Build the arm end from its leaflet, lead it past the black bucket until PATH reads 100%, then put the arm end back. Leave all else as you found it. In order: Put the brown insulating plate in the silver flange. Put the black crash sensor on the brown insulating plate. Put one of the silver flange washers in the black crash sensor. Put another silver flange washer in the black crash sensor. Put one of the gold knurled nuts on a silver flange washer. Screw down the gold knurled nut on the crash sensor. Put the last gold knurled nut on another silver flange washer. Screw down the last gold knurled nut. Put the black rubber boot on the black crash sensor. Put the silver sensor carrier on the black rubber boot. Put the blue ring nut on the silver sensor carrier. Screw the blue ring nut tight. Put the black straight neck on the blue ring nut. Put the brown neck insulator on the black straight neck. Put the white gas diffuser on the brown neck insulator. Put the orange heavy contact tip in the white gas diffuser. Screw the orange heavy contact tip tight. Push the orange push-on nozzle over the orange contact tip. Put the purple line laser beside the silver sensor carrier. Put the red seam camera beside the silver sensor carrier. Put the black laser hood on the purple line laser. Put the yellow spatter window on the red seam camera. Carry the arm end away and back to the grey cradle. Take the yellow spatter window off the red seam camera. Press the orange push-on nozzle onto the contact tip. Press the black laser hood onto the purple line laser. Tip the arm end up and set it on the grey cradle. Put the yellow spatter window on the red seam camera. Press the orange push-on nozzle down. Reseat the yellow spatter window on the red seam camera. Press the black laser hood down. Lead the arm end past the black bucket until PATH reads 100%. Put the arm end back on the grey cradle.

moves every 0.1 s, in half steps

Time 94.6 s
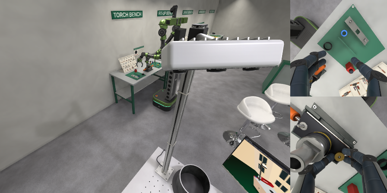C536 R511745852500600500516500401018t500482643i512517645m488518645e589651854 L476719797500600500400500498061t500540646i512461647m488461647e578665778

R503498499500358500500
R502498501501346503500t500502499
R502498501501350503500t500503499
R500498500499362504500t500500501i500503502m500502502
R498496499501392506500t500495502i500499502m500498501
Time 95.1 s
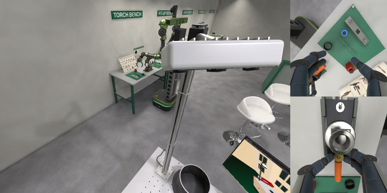C536 R511745852502600500589498454020t500481643i512517645m488518645e606659859 L476719797500600500400500498061t500540646i512461647m488461647e578665778

hold
R500498500i500496500m500495500
Ri500495500m500496500
R502500501500518500500t500501500i500499500m500499500
R503500502498556499500t500514495i500490496m500490496
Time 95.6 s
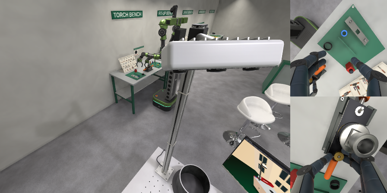C536 R511745852500600500598500480022t500476645i512515647m488516647e609661861 L476719797500600500400500498061t500540646i512461647m488461647e578665778

R502500501498590499500t500525489i500481491m500482491
R502500501500622500500t500530484i500476488m500476488
R502498501502644501500t500527486i500479490
R502496501503658502500i500478490m500477490
R503496502503660502500t500522490i500482492m500481492
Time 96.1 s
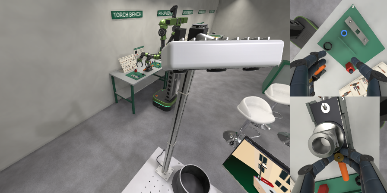C536 R511745852501600498558498419013t500483643i512512645m488514645e599656857 L476719797500600500400500498061t500540646i512461647m488461647e578665778

R502494504503624502500t500509497i500493498m500493498
R502494504504572501500t500499500i500501500m500501500
R501496503503492499500t500498500i500502500m500502500
R502498501501422498500
R503498499500370500500
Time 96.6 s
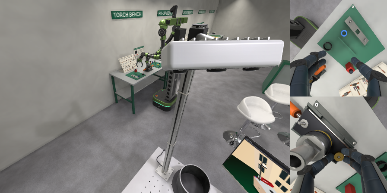C536 R511745852500600500524500403018t500480643i512515646m488516646e592652854 L476719797500600500400500498061t500540646i512461647m488461647e578665778

R503498499500346500500
R502496501501348503500i500499499
R500496500502356504500
R498496499501378506500t500495502i500497501m500497501
R497498501501416506500i500498501
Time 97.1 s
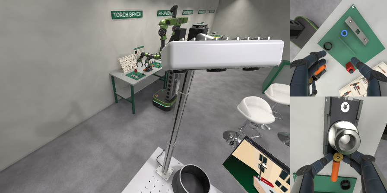C536 R511745852502600500593498463020t500478644i512515645m488516646e607660860 L476719797500600500400500498061t500540646i512461647m488461647e578665778

R500498500i500503501m500497501
Rt500501500i500499499m500499499
R502498501499504502500t500515495i500489495m500489495
R503498502500542500500t500527489i500479491m500480491
R502498501500576500500t500529485i500475488m500476488
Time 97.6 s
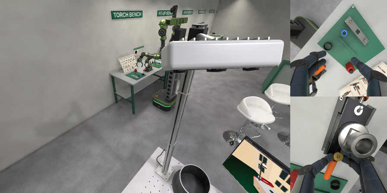C536 R511745852500600500597500477014t500481643i512513645m488513646e609660861 L476719797500600500400500498061t500540646i512461647m488461647e578665778

R502498501500610500500t500525487i500477489
R502496504500636500500t500526487m500477489
R503496502502654501500i500477489
R503496502502664501500
R503496502503640502500t500514495i500488496m500488495
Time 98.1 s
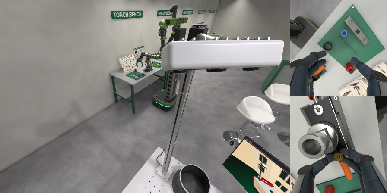C536 R511745852501600498547498412013t500482643i512512645m488512645e597655856 L476719797500600500400500498061t500540646i512461647m488461647e578665778

R502496504504596501500t500501500i500500501m500499500
R502496504504524501500t500498500i500501500m500501500
R502498504503448499500t500498500i500502500m500502500
R502498501500388500500i500501499
R503498499500352500500i500500499
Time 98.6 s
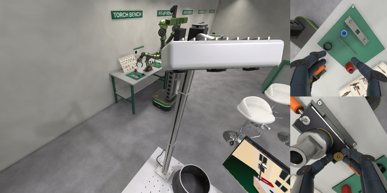C536 R511745852501600499533499406019t500479643i512515646m488515646e593653855 L476719797500600500400500498061t500540646i512461647m488461647e578665778

R502496501501344503500m500500499
R500496500502350504500i500499499
R498496499501364506500t500495502i500500501m500499500
R496496499501398506500i500498501m500498501
hold
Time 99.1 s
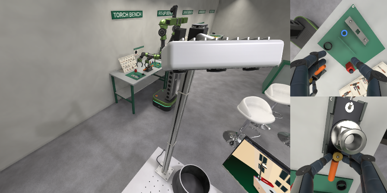C536 R512745852502600500595498470022t500475645i512515646m488514646e608660860 L476719797500600500400500498061t500540646i512461647m488461647e578665778

Ri500501501m500500501
R499496502t500510497i500493497m500494497
R502498501499526502500t500523492i500483493m500484493
R503498502499562502500t500532484i500474487m500476487
R502498501500598500500t500525487i500477489
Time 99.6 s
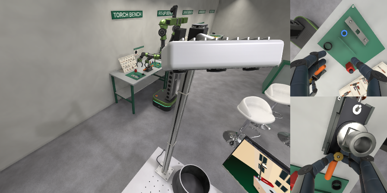C536 R511745852500600500596500472014t500482643i512513646m488512646e608660861 L476719797500600500400500498061t500540646i512461647m488461647e578665778

R502496501500628500500t500526486i500476488m500476488
R502496501502648501500t500526487
R503496502502660501500
R502496504503654502500m500477489
R504494505504614501500
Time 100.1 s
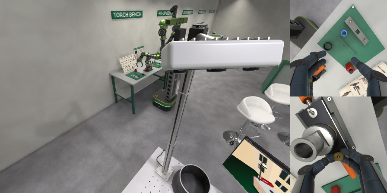C536 R511745852500600498536498407013t500482643i512512645m488512645e594654855 L476719797500600500400500498061t500540646i512461647m488461647e578665778

R504494505504568501500
hold
hold
hold
hold
